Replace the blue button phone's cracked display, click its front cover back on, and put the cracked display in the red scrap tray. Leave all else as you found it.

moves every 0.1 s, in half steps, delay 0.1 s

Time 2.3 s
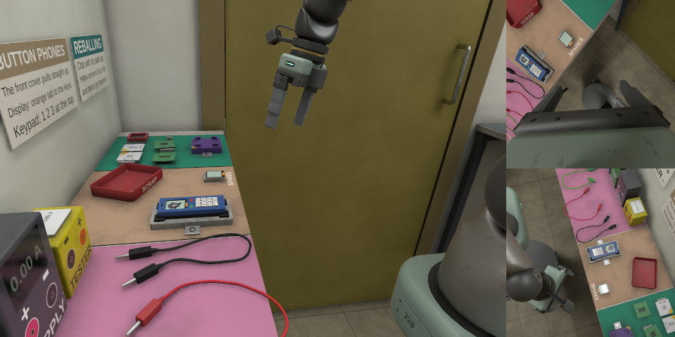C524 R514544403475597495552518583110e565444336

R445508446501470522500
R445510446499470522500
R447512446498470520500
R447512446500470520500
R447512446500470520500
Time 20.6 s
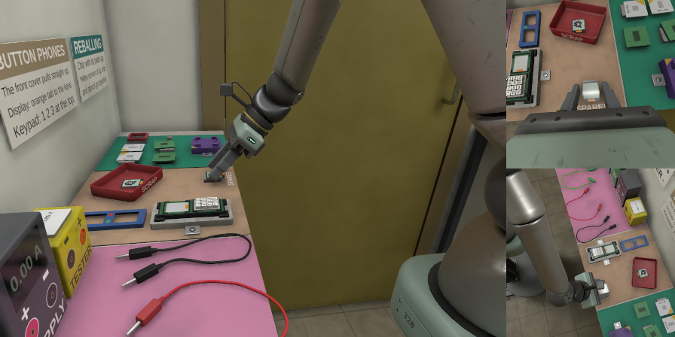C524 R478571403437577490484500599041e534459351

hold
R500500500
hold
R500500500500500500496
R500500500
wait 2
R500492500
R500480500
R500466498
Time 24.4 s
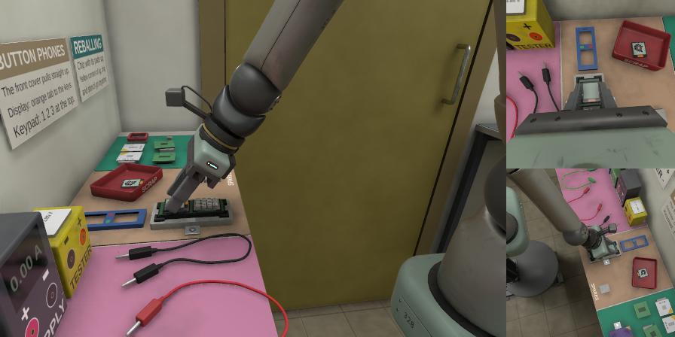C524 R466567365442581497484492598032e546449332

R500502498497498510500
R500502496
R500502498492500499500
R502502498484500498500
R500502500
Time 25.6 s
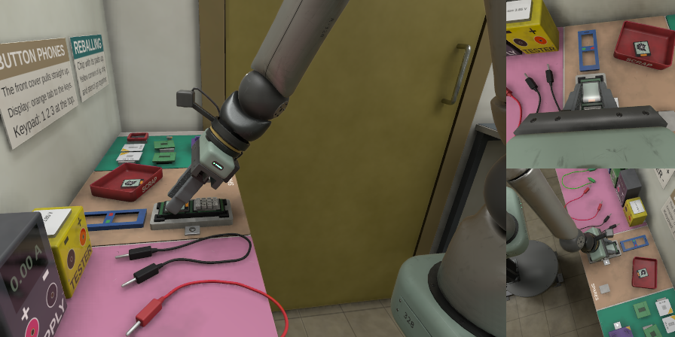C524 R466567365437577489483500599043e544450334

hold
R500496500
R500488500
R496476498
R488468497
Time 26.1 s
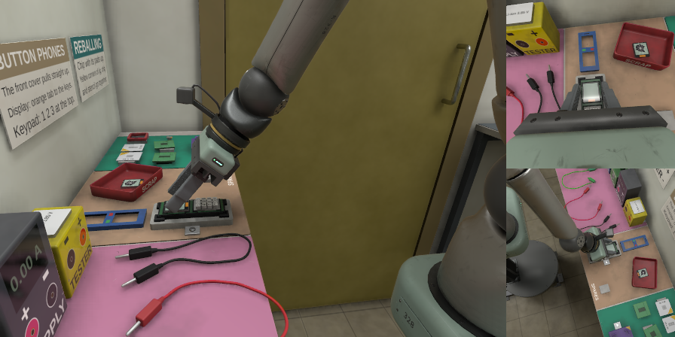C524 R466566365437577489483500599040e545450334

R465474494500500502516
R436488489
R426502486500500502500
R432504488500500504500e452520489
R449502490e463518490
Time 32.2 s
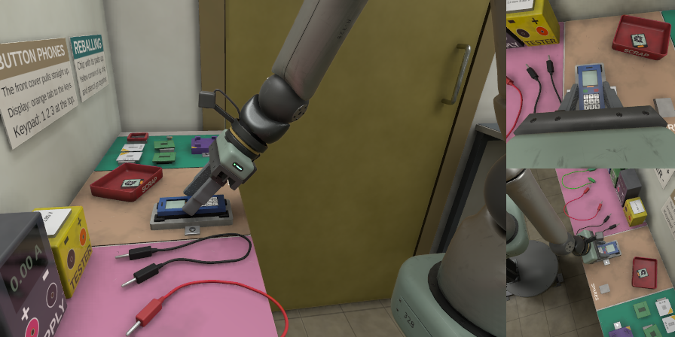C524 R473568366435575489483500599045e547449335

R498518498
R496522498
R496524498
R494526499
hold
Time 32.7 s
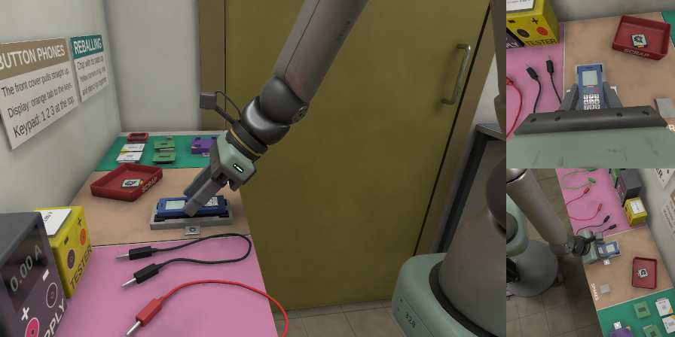C524 R473568366434574489483500599045e546450335

hold
R496518500
R498508500
hold
R498506500
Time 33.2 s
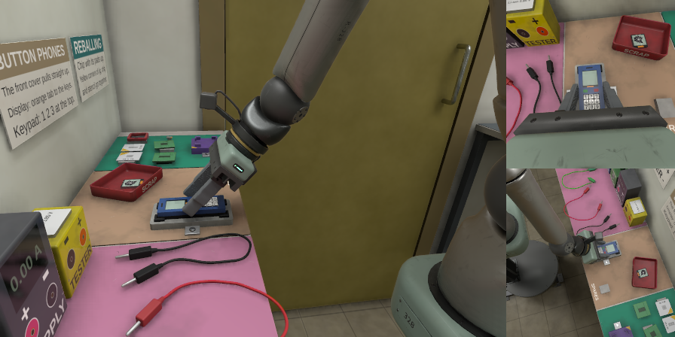C524 R473568366434574489483500599045e546450335

hold
hold
R500502500
R500498500500500500500
R502496500
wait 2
R502496500500500500523
hold
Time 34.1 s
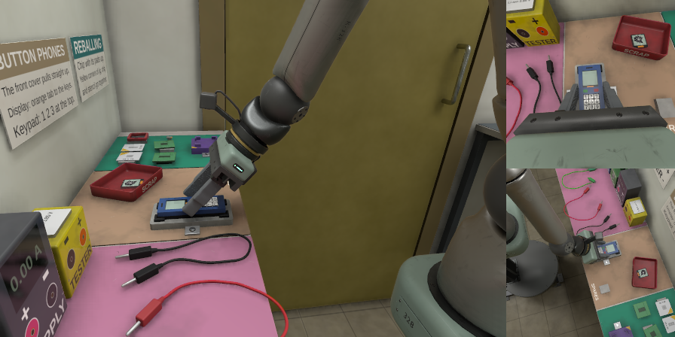C524 R473568366434574489483500599045e547449335

R502498500
hold
R500498500
R500490500
R502476502
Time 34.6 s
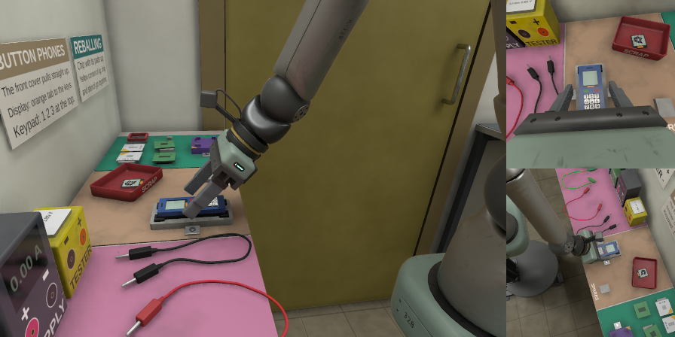C524 R473567366434574489483500599068e547449335

R508462501
R521450504
R537444506
R545446507
R541454507
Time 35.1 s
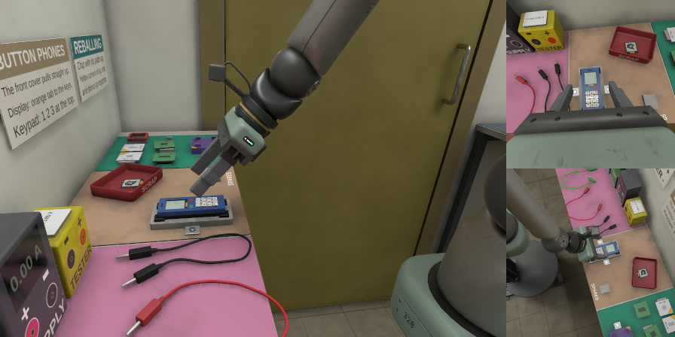C524 R479554367434574489483500599068e567444333

R531468507
R521480504
R510488501
hold
R500500500
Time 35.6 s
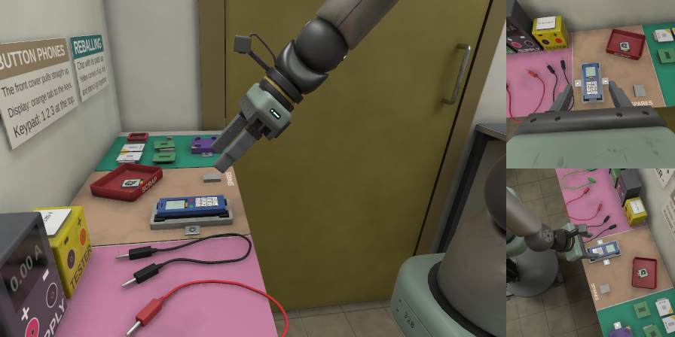C524 R485548368434574489483500599068e576443333

hold
hold
hold
hold
hold
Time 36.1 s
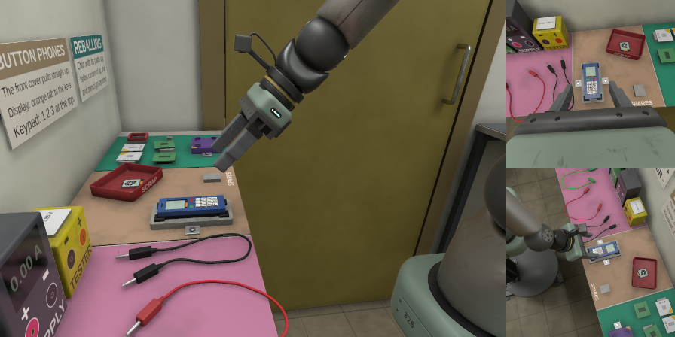C524 R485548368434574489483500599068e576443333

hold
hold
hold
hold
hold
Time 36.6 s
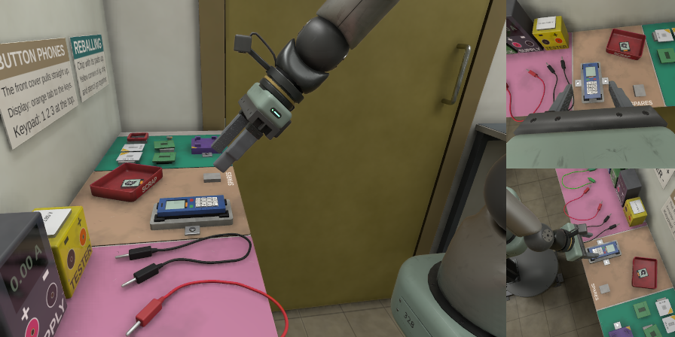C524 R485548368434574489483500599068e576443333

done
